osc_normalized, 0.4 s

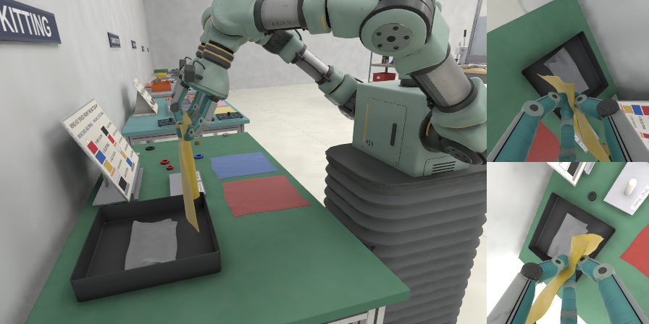R 641 -78 321, 47 0 -88, -88 1 -47, 0, tips 0 -7 148, 5 6 148, -7 6 149. L 643 86 321, 47 0 -89, 89 -1 47, 0, tips 0 9 147, 6 -3 147, -5 -4 147. Base. Camera 664 689 481, -21 -91 -37, -97 24 -5

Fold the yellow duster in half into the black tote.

[0.099, 0.000, -0.123, -0.003, -0.027, 0.001, 0.73, 0.000, 0.000, 0.000, 0.000, 0.000, 0.000, 0.000, 0.000, 0.000, 0.102, -0.001, -0.121, 0.004, -0.036, -0.011, 0.77, 0.000, 0.000, 0.000, 0.000, 0.000, 0.000, 0.000, 0.000, 0.000, 0.000, 0.000, 0.000]
